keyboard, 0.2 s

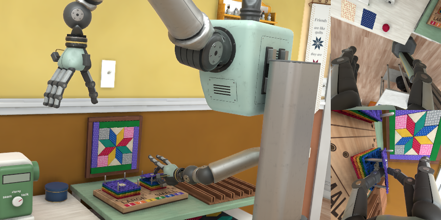R 2 545 1748, -62 28 74, -19 -96 20, 1, tips 0 -11 144, 23 84 143, 0 8 146, -23 79 145. L -247 151 1129, 0 100 0, 63 0 78, 126, tips 0 76 145, 23 -74 147, 0 -74 147, -23 -74 147. Base. Camera 635, 1 14 99, 100 -8 0

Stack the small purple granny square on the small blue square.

R> a1 k1 l1 x1 thumb 0 -3 1 index 0 -1 1 middle 0 4 3
